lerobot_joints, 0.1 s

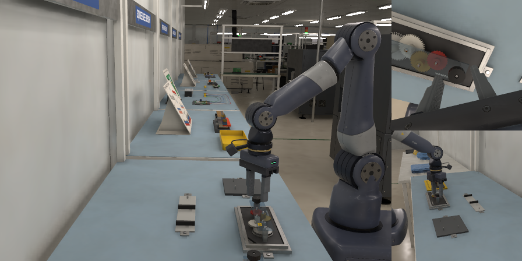R joints -17 12 110 0 58 158, 361 92 74, -1 0 -100, 63 -78 0, 46. Torso joints 434. Camera 454 1160 481, 8 -97 -21, -100 -8 2
{"j1.pos": -16.8, "j2.pos": 12.0, "j3.pos": 110.1, "j4.pos": 0.2, "j5.pos": 58.2, "j6.pos": 157.7, "grip.pos": 42, "t1.pos": 434.4}

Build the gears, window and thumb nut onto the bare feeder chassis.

{"j1.pos": -15.9, "j2.pos": 5.9, "j3.pos": 110.0, "j4.pos": 1.6, "j5.pos": 61.4, "j6.pos": 156.2, "grip.pos": 42, "t1.pos": 434.5}
